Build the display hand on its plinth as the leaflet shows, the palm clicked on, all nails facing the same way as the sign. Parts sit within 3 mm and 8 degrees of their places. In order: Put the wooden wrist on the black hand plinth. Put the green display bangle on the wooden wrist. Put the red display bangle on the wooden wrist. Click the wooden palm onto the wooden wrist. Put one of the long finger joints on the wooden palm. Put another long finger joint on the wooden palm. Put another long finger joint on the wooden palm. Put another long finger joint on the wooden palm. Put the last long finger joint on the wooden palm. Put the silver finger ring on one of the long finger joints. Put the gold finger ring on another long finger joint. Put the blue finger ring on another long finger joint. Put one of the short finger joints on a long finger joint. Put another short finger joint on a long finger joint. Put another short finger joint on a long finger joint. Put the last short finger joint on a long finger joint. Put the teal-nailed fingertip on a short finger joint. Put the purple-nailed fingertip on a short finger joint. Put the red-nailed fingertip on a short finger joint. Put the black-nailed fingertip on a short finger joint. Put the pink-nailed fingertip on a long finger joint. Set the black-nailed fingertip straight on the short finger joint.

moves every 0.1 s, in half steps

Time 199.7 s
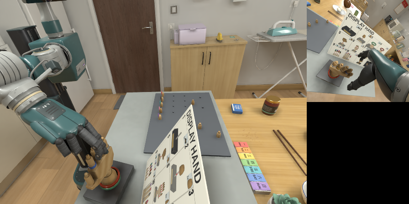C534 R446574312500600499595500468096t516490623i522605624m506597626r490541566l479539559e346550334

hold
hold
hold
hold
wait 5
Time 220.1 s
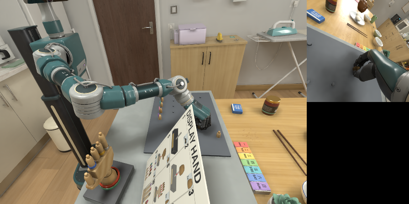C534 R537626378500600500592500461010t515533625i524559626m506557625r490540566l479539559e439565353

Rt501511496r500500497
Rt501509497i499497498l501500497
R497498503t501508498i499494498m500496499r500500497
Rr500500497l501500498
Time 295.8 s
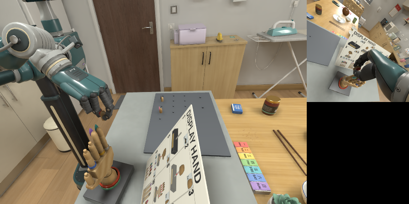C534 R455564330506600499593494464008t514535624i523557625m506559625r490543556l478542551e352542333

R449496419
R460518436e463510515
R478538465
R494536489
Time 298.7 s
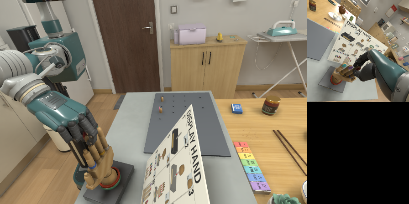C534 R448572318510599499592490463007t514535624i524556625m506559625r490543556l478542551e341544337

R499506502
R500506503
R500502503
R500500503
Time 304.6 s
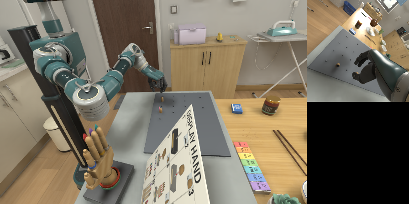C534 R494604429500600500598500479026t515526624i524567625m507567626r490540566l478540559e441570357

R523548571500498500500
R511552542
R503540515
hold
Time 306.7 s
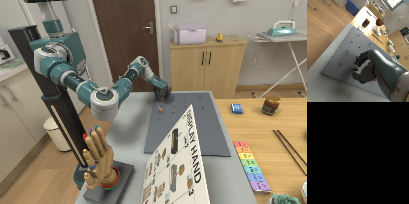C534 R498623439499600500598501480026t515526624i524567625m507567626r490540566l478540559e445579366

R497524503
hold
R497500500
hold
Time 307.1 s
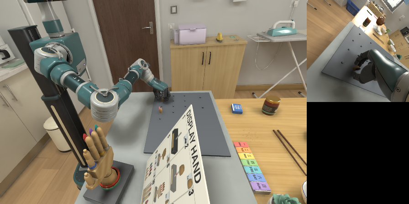C534 R498625439500600500598500480026t515526624i524567625m507567626r490540566l478540559e444581366

Rt500502500i500498500m500496500
Rt500505500i500495500m500494500
Rm500494500
Rt500504500i500495500m500494499
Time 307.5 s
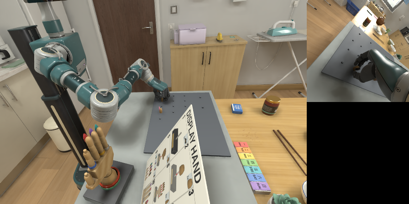C534 R498625439500600500598500480016t515531624i524563625m507561626r490540566l478540559e444581366

Rt500504500i500495500m500495499
Rt500504500i500495500m500496500
Rt500504500i499495500m500501500
Rt500502499i499499499m500499499
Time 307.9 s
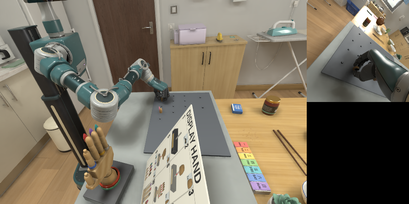C534 R498625439500600500598500480011t515533625i524559626m507559625r490540566l478540559e444581366

Rt501506498i499497498m499497498r500500498l501500499
Rm499496498r500500497l501500497
Rt501504499m500497499
Rt501505498r500500497
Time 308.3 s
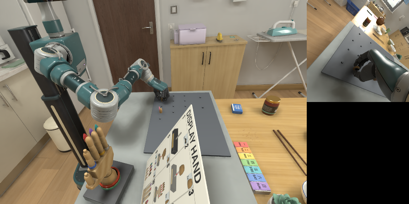C534 R498625439500600500598500480010t515534624i524559625m506558625r490540563l479540557e444581366

Rr500500497l500500498
Rl500500498
Rt500505499r500500497l500500498
R497496503l500501498
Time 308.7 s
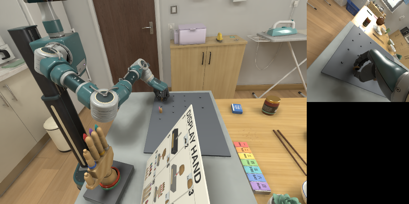C534 R498625439500600500598500480009t515534624i524560625m506558625r490540560l479540554e444581366

R497480503
R496460499r500501498l500501498
R490440481
R483428459r500501499
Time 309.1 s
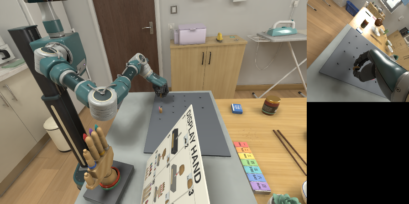C534 R497615436500600500598500480009t515534624i524559625m506558625r490541558l478541552e444578364

R473432437501498498500r500502499e464458437
R466440420m500497499e446456424
R463446412t501507498i499496499e433460421
R462452409502500501500t501508498i499495499m499496498r499501499l500501499e424460423
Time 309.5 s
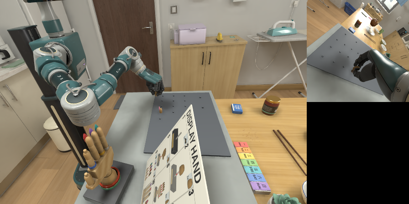C534 R489603418501600501598499481009t515534624i524559625m507558625r490543557l478541552e434569349

R462454409
R461454408
R461456408500498500500r500500499
R461456408503498500500t500504499m501498500
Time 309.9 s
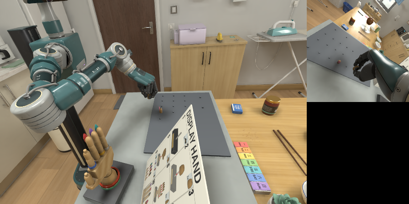C534 R481594398501600502598500481008t515535624i524560625m506557624r490543556l478542551e413560335

R461456408r500499500
R461456408r500500501
R461456408i499496499l501499501
R461454408500500500500
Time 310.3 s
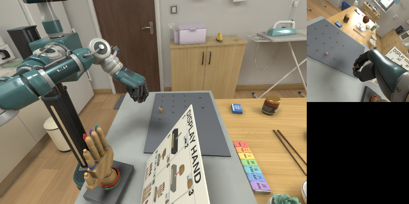C534 R473584377501600502598500481008t515534624i524559626m507557625r490543557l478541552e389550328

R461454408501498498500
R461456408
R461456408t501506498i499495498
R461456408502500501500t501507498r500500499l500501499e420484513
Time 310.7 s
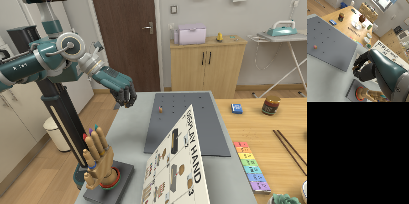C534 R465575357501600503598499482008t515534624i524559625m507557625r490543557l479541552e366542329

R461456408t501508498m499497499e432494515
R461456408e443496514
R461458408500498500500e454500513
R461458408501498498500e464500511
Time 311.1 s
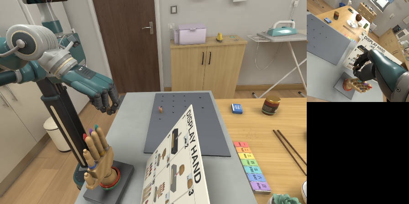C534 R456565336501600504599499483008t515535624i524559625m506556625r490543556l478542551e354541332

R459466406
R461476408502500501500t500506498
R464504413
R469530426500500500500
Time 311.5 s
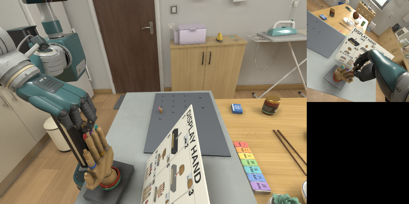C534 R449562319501600506599500483008t514535624i524559625m506556625r490543556l478542551e349541334

R481546455t501508497i499494498m500496498
R492550482
R500532500
hold
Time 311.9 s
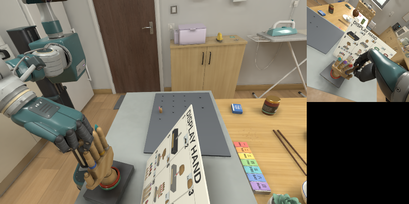C534 R446571312502600506599499483007t515535623i524559625m506556625r490543556l478542551e346542335

R500500503
hold
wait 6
R502500504t501507499i498493498
hold
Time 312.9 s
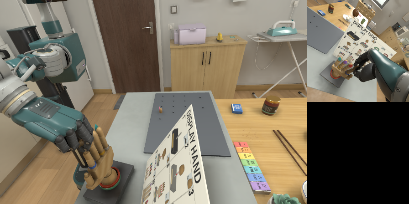C534 R447571312502600506599499483007t514535623i524559625m506556624r490543556l478542551e345542335

hold
Rm500498499
hold
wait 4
R500502503498500499500
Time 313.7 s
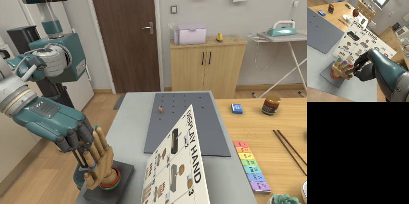C534 R447571313502600506599499483007t514535624i524558625m506555624r490543556l478542551e346542335

R497506503497498495500
R497508503495498490500
R499508502
R502506501
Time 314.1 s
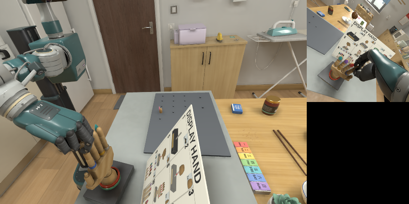C534 R446573312506600503599494484007t514535624i524558625m506555624r490543556l478542551e343543336

R503506500
R503506500
R500506503
R499506504t501508497m501499500
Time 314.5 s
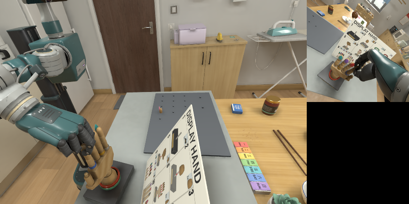C534 R447575312506600503599495484007t514535624i524558625m506555624r490543556l478542551e343543336

hold
hold
hold
hold
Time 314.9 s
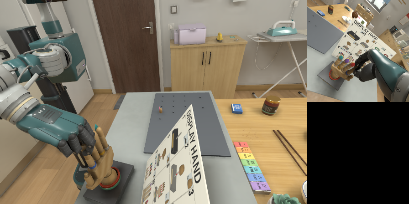C534 R447575312506600503599494484007t514535624i524558625m507556625r490543556l478542551e343543336

R500502503
R500508503
R500508503
R500498503
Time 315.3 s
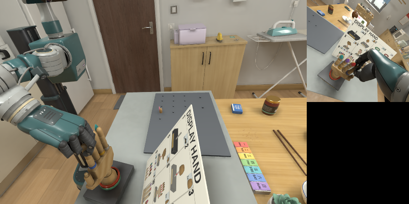C534 R447576312506600503599494484006t514535623i524558625m507556625r490543556l478542551e343543336

hold
hold
hold
hold
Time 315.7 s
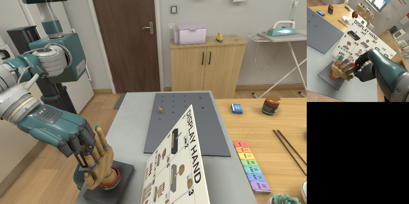C534 R447575312506600503599494484006t514535623i524558625m507556625r490543556l478542551e343543336

hold
R499500502t503508498m499498499
R499504502
R499506502
R500504503
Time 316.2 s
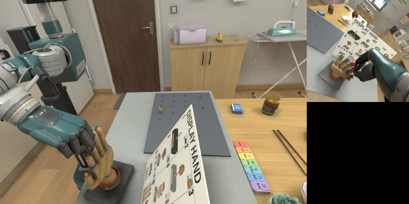C534 R447576312506600503599494484006t514536623i524558625m506555624r490543556l478542551e342543336

hold
R502502501
hold
Rt502506499i499494498
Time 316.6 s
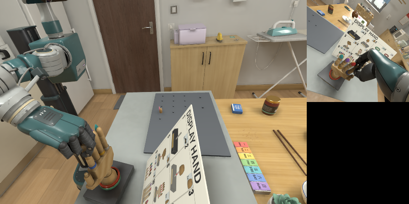C534 R447576312506600503599494484006t514536623i524558625m506555624r490543556l478542551e343543336

Rt501502500i500498500m501500500
Rt500499500i500501500m500501500
Rt500499500i500502500m500502500
Rt500498499m499503500
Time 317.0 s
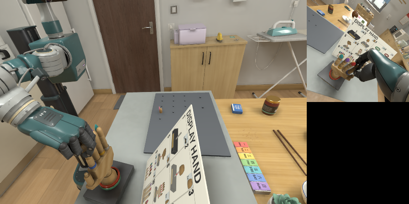C534 R447577312506600503599495484008t514534624i524560626m506555624r490543556l478542551e343543336

Rt500498500i500502500m500503500
Rt500495500i500505500m500507501r500499501l500499501
R500498503t501496501m500507501r500498504l500500503
Rm500506501r500499503l501498505
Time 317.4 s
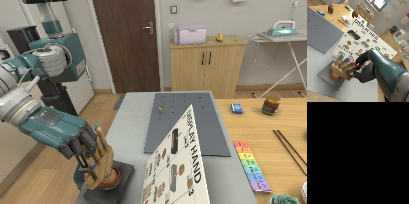C534 R447577312506600503599495484018t514530624i524564626m506562625r490542558l478541552e343543336

Rr500499507l500499503
Rt500499500l501498505
Rt500499500
Rr500500502
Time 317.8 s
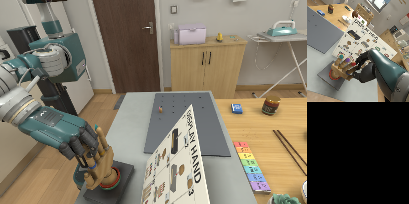C534 R447577312506600503599494484021t515529624i524565626m506565625r490540564l479539558e343543336

Rr500500502
Rl500500501
R500496503t500498500i500502500m501502500
R500476503
R500454506
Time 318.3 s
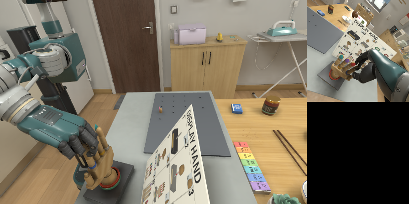C534 R447574312506600503599494484024t514527624i524567626m506566625r490540566l479539560e343543336

R503434515m500501500
R507426532
R515456566500498500500
R521496595499496502500
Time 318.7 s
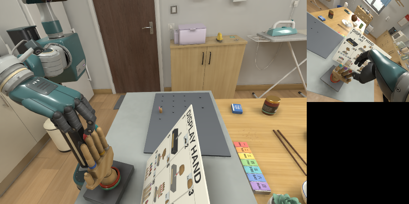C534 R448562317506600503599494484026t514527624i524567626m506567625r490540566l479539560e345541335

R523522605
R524534603499498502500
R526540602500496500500e518502492
R526540602500496500500e530504489
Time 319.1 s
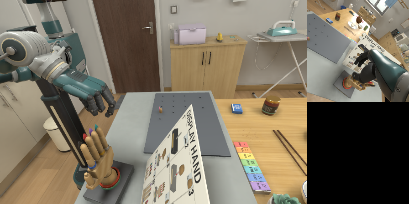C534 R453569341505600502599495487026t514527624i524567626m506567625r490540566l479539560e347540335

R530542600500496503500
R533544600
R540540598500496500500
R542540598499496502500
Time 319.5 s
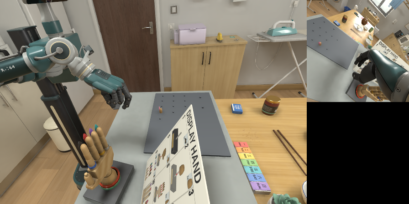C534 R461578362503600502599497490026t514527624i524567626m506567625r490540566l479539560e359540331

R545542595
R550542591499498502500
R553542588499496502500
R556542588
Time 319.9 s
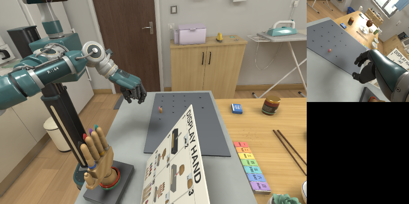C534 R471587382502600501600498492026t514527624i524567626m506567625r490540566l479539560e385549328

R557542587499496502500
R559542585e616550531
R558544582497498500500
R558546580497496500500
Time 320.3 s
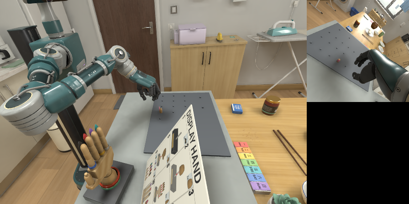C534 R485597399501600500600500494026t514527624i524567626m506567625r490540566l479539560e411561334

R552558571
R543566561
R524564537
R510554516
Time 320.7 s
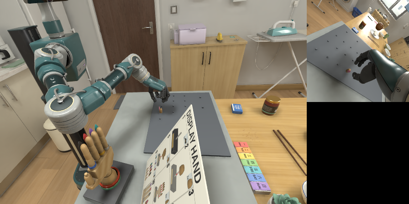C534 R494610412500600500600500495026t514527624i524567626m506567625r490540566l479539560e425570343

R500532503
R499510502
hold
hold
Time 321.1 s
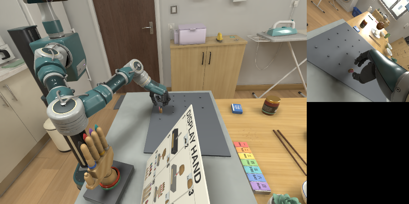C534 R495615412500600500600500495026t514527624i524567626m506567625r490540566l479539560e425572344

hold
hold
hold
hold
hold
R496498502
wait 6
R499522502
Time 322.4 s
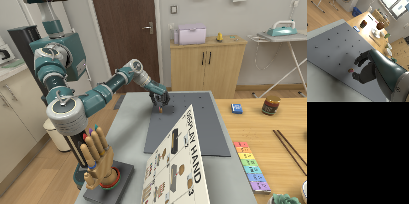C534 R494614412500600500600500495026t514527624i524567626m506567625r490540566l479539560e425572343

R499544502e494508498
R496550502
R497540500
R497524503
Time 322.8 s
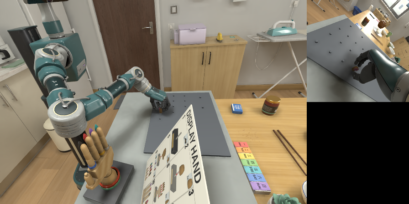C534 R494624412500600500600500495026t514527624i524567626m506567625r490540566l479539560e424575344

R499508502
hold
hold
Rt501503500i499496500m500497500
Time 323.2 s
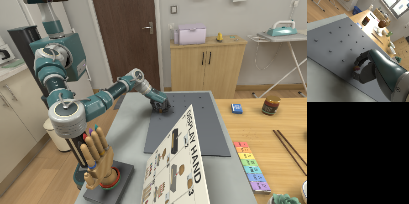C534 R494625412500600500600500495026t514527624i524567626m506567625r490540566l479539560e423575344

Rt501505500i499494500m500495500
Ri500494500m500495500
Rt500504500i500494500m500495500
Rt500504500i500494500m500495500
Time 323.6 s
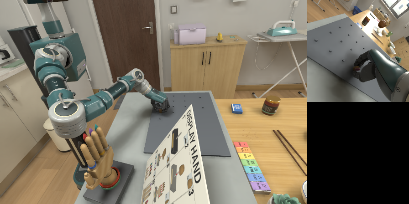C534 R494625412500600500600500495013t515532624i524560626m506561625r490540566l479539560e423575344

Rt500504500m500495500
Rt500504500i500499499m500496500
Rt500503499i499496499m500499499r500500499
Rt500507498i499494498m500497498r500500497l500500498
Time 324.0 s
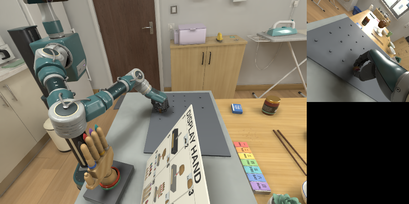C534 R494625412500600500600500495010t515533625i524559626m507559626r490540566l479539560e423575344

Rl501500497
Ri499495498r500500497
Rt501506498r500500497l501501497
Rr500500497
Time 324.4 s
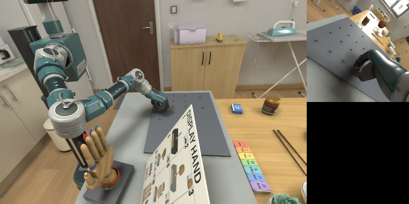C534 R494625412500600500600500495009t515534624i524558626m507559625r490540562l479540556e423575344

Rr500500497l500500498
Rr500500497l500500498
R497496503
R497480503
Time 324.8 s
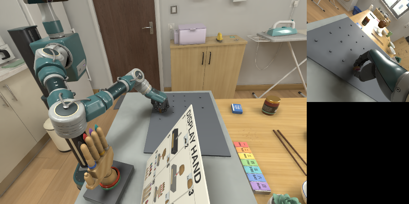C534 R494625412500600500600500495009t515534624i524558626m507559625r490540559l479540553e424575344

R498460499r500501499l500501499
R501440480
R507428461
R511428438500502500500r499501499
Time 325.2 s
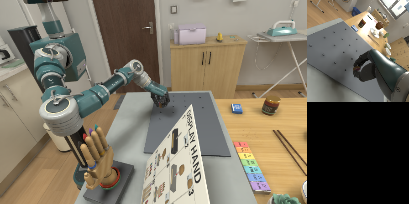C534 R496612406500600500600500495009t515534624i524558625m507558625r490541558l478541553e422570341

R514434422500504500500
R515440412500506500500
R515446410
R516448408500504500500
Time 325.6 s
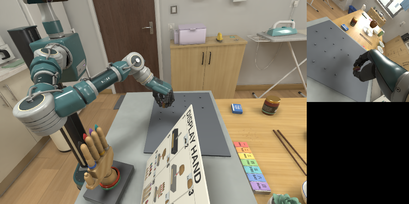C534 R499599387500600500600500492009t515534624i524558625m507558625r490542558l478541553e413563335

R516450408500504500500
R516450408500504500500
R516448408500506497500e474474488
R512448407
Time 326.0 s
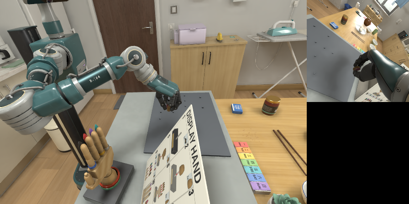C534 R503589366501600500599499488009t515534624i524558625m507558625r490542558l478541553e407557332

R505446409498504499500t502507498r500501499l500501499
R494446410500504500500t501506499
R483444413500506500500t501507498m499497498
R469442417
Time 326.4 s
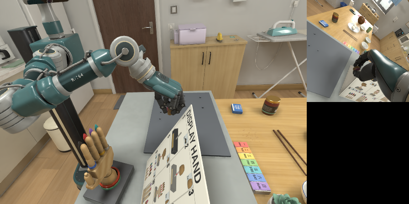C534 R501577346501600501599499485008t515534624i524558625m506558625r490543557l478542552e401554330

R456440422498504499500
R444442430498504499500t501507498i499495499m500497499r500501499
R435444438500504500500t501505499i499496499m500498500r500500499
R424446444500504500500
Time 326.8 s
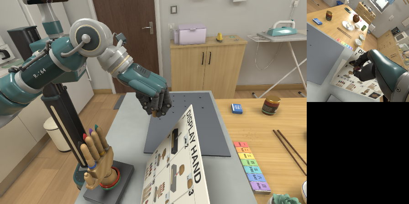C534 R489565331502600500598498482008t516535624i524558626m506558625r490543556l478542551e391550328

R419448450500504500500r500500501
R416448454500504500500r500500501
R415450455500504500500
R415452455500506500500
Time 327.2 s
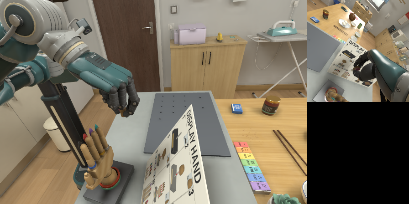C534 R471554321502600500598498479008t516534624i524558626m506558625r490543557l478542552e377547328

R413456454
R410470454501504498500t500506498m500497499
R409492453501504498500
R420528457500504500500e419502517
